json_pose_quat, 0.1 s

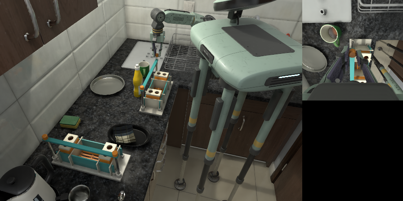R 509 262 215, 0 0 -100, -46 -89 0, 20. Base. Camera -719 579 907, 74 -17 -65, -22 -98 0
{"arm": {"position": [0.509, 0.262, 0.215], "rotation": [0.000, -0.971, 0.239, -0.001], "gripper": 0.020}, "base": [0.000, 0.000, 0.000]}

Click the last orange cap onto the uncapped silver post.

{"arm": {"position": [0.500, 0.267, 0.210], "gripper": 0.012}}
